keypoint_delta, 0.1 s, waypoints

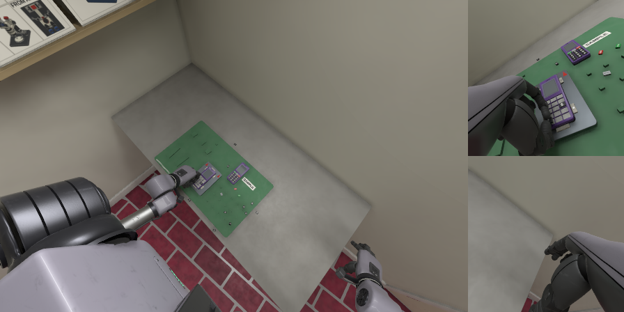R 415 758 -90, 0 100 0, 70 0 71, 96, tips 15 -12 123, 26 105 124, 5 106 125, -16 106 122, -40 102 103. L -193 853 220, 4 100 -3, -59 0 -81, 0, tips 15 -37 109, 22 -55 110, 5 -45 64, -12 -42 58, -28 -39 52. Base. Head 45 68. Camera 889, 0 92 38, 100 0 0

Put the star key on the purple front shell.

R500500499500501501499500502t500500500i500500500m500500500r500500500 L500504500500501500499501501t501495498i500505497m500500500r500500500l500501501 B500500500 E497500
